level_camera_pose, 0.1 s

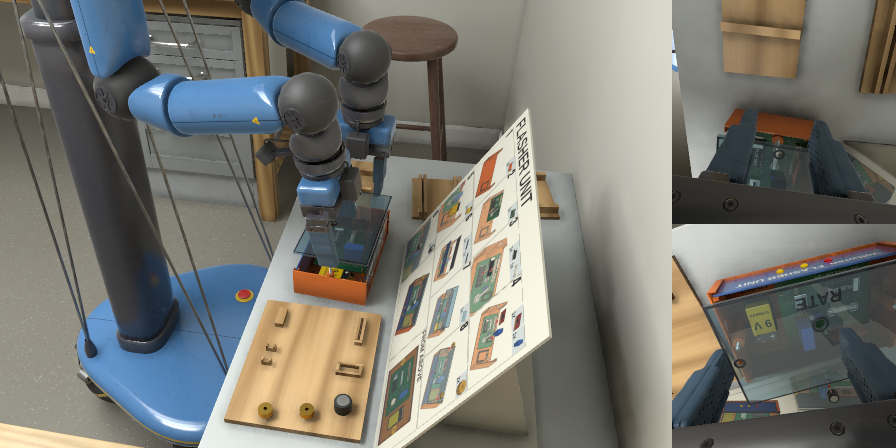R 2 606 746, 16 98 7, 27 -11 96, 94. L 42 615 888, 0 100 2, 97 0 -26, 46. Base. Camera 695, 0 62 79, 100 0 0
R500651436516598507527489596094 L510654472500600502597500474046 B500500500

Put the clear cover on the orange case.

R500652437516598508526488596094 L509654470500600500596500474046
